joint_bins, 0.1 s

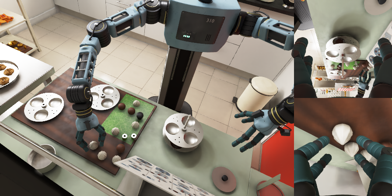R joints 71 55 -82 61 -80 51 59, 636 -386 52, 43 26 -87, -50 86 1, 43, tips 18 -30 131, 19 30 131, -19 30 131, -19 -30 131. L joints 108 34 -116 67 -48 78 9, 566 170 190, -10 -37 -93, 97 -26 0, 112, tips 19 66 131, 19 -66 131, -19 -66 131, -19 66 131. Torso joints 678. Base. Camera 973 -187 776, -65 -1 -76, -12 99 9

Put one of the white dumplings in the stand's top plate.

128 127 128 127 128 128 128 86 128 127 128 128 128 128 128 128 128 128 128 128 128 128 128 128 128 128 128 255 128 128 128 128 128 128 128 128 128 128 128 128 128 128 128 128
